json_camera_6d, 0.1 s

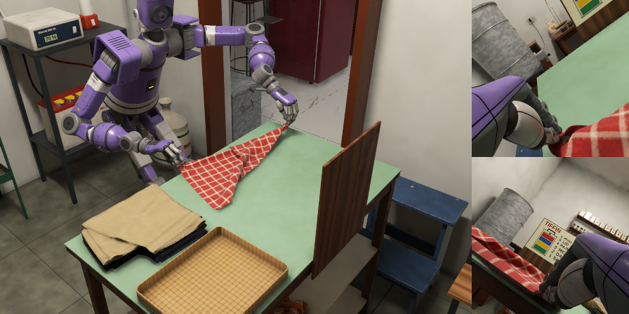R -207 20 1713, 69 72 5, 55 -49 -67, 0, tips 13 45 123, 22 50 126, 4 60 124, -12 49 122. L 218 -150 1877, 22 90 37, -72 -11 69, 0, tips 14 -44 124, 22 -51 126, 6 -50 127, -12 -47 122. Base. Camera 1766, -2 -84 -54
{"right": {"position": [-0.207, 0.020, 1.713], "rotation": [0.460, -0.492, 0.739, 0.554, -0.491, -0.672], "gripper": 0.000, "thumb": [0.013, 0.045, 0.123], "index": [0.022, 0.050, 0.126], "middle": [0.004, 0.060, 0.124], "ring": [-0.012, 0.049, 0.122]}, "left": {"position": [0.218, -0.150, 1.877], "rotation": [-0.658, 0.420, -0.625, -0.720, -0.108, 0.686], "gripper": 0.000, "thumb": [0.014, -0.044, 0.124], "index": [0.022, -0.051, 0.126], "middle": [0.006, -0.050, 0.127], "ring": [-0.012, -0.047, 0.122]}, "base": [0.000, 0.000, 0.000]}

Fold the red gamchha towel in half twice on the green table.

{"right": {"position": [-0.210, 0.006, 1.702], "rotation": [0.476, -0.482, 0.735, 0.633, -0.392, -0.667], "gripper": 0.000, "thumb": [0.019, 0.077, 0.105], "index": [0.018, 0.027, 0.114], "middle": [0.004, 0.051, 0.121], "ring": [-0.012, 0.048, 0.122]}, "left": {"position": [0.218, -0.150, 1.877], "rotation": [-0.658, 0.421, -0.624, -0.720, -0.107, 0.686], "gripper": 0.000, "thumb": [0.020, -0.078, 0.105], "index": [0.019, -0.030, 0.115], "middle": [0.005, -0.037, 0.119], "ring": [-0.012, -0.046, 0.122]}, "base": [0.000, 0.000, 0.000]}
